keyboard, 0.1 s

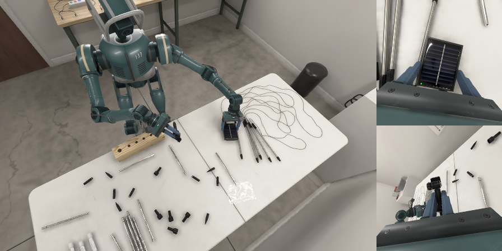R -25 801 390, 84 38 -38, -54 64 -55, 12. L 308 999 542, 2 92 -39, -100 0 -6, 87. Base. Camera 1770, 3 87 49, 100 -4 0

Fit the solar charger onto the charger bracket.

R> a1 r4 w2 q2 l2 x12 L> r12 x9
